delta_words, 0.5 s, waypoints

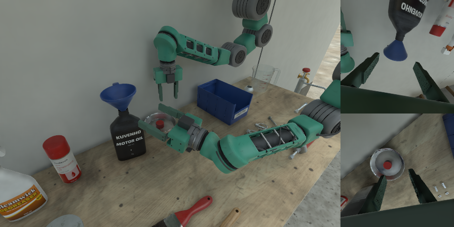R -15 411 693, 0 100 0, 95 0 30, 56. L -60 324 446, -84 -14 52, -52 0 -85, 90. Base. Camera 567, -1 58 81, 100 2 0

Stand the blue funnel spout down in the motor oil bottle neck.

done
